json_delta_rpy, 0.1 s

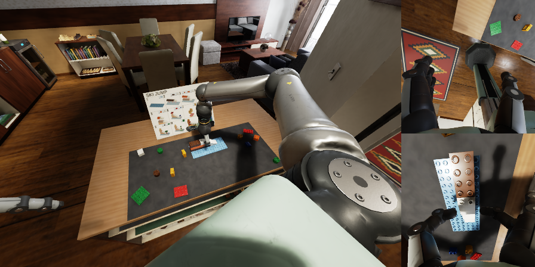R 537 -333 74, -2 0 -100, 98 -22 -1, 39, tips 0 -29 129, 23 101 130, 0 28 131, -23 101 131. L 351 250 384, 0 -1 -100, 0 -100 1, 126, tips 0 76 145, 23 -74 147, 0 -74 147, -23 -74 147. Base. Head -33 48. Camera 121 -43 693, 56 -36 -74, -54 -84 0

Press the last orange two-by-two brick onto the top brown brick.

{"right": {"position": {"x": -5.3, "y": -13.4, "z": 10.7}, "rotation": {"roll": 0.0, "pitch": 0.0, "yaw": -2.0}, "grip": 0.35}, "left": {"position": {"x": -0.1, "y": 0.4, "z": -0.1}}}
